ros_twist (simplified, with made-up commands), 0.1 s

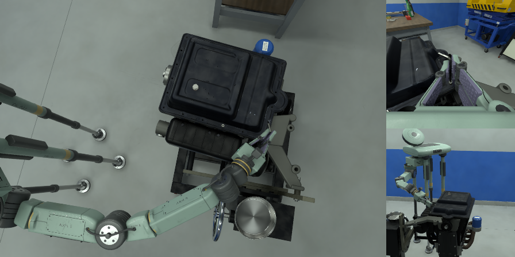R 514 831 1019, -21 92 -33, 98 22 0, 4. Camera 476 552 1885, -14 9 -99, 56 83 0

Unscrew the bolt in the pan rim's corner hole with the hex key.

twist: {linear: {x: -0.008, y: 0.002, z: 0.001}, angular: {x: 0.04, y: 0.06, z: -0.48}}
gripper: {position: 0.000}
